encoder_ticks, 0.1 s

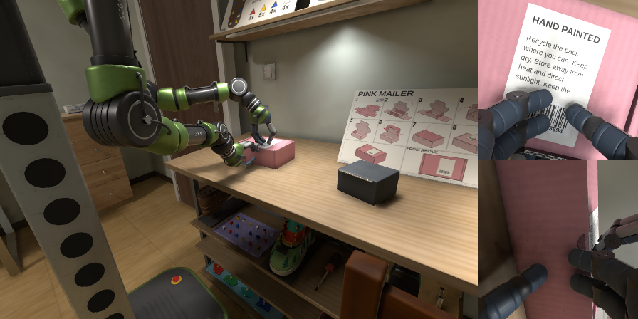R joints -26 -16 92 -15 -46 28, 505 -87 836, 95 10 -29, 29 2 96, 17, tips 0 -18 145, 12 17 146, -12 17 146. L joints -31 16 77 23 -55 124, 573 -92 877, 26 3 -97, 26 -96 4, 12, tips 0 15 145, 12 -14 146, -12 -14 146. Torso joints 714. Base. Camera -88 -705 1147, 60 72 -36, 74 -66 -9
1752,1869,3099,1880,1524,2365,17,0,-18,145,12,17,146,-12,17,146,1695,2235,2924,2314,1426,3463,12,0,15,145,12,-14,146,-12,-14,146,714,0,0,2048

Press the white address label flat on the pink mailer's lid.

1753,1869,3099,1881,1523,2364,18,0,-18,145,12,17,146,-12,17,146,1695,2237,2919,2316,1429,3462,12,0,16,145,12,-14,146,-12,-15,148,714,0,0,2048
